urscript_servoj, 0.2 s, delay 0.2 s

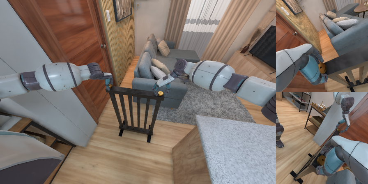R joints 103 25 -96 75 120 -64 -72, 734 29 911, 0 -2 -100, -37 93 -2, 51, tips 21 22 153, 30 94 154, 5 94 154. L joints 74 76 -68 111 44 -60 63, 669 472 908, -2 1 -100, -95 -30 2, 51, tips 22 -22 153, 30 -93 154, 6 -94 154. Torso joints 492. Base. Head 20 46. Camera 183 27 1459, 65 24 -72, 34 -94 0
servoj([1.7906, 0.4301, -1.6784, 1.3059, 2.0875, -1.1198, -1.2526]) # right
rq_move(146) # right
set_thumb([0.021, 0.022, 0.153]) # right
set_index([0.030, 0.094, 0.154]) # right
set_middle([0.005, 0.094, 0.154]) # right
servoj([1.2850, 1.3326, -1.1805, 1.9341, 0.7717, -1.0479, 1.0988]) # left
rq_move(147) # left
set_thumb([0.022, -0.022, 0.153]) # left
set_index([0.030, -0.093, 0.154]) # left
set_middle([0.006, -0.094, 0.154]) # left
set_torso([0.492])
set_base([0.000, 0.000, 0.0000])
set_head([0.3497, 0.8029])

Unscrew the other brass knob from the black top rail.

servoj([1.9008, 0.5443, -1.8583, 1.5699, 1.8194, -0.6514, -0.4654]) # right
set_thumb([0.022, 0.022, 0.153]) # right
servoj([1.3016, 1.3858, -1.1986, 1.8333, 1.2138, -0.7205, 0.3097]) # left
rq_move(146) # left
set_torso([0.491])
set_base([0.000, 0.000, 0.0003])
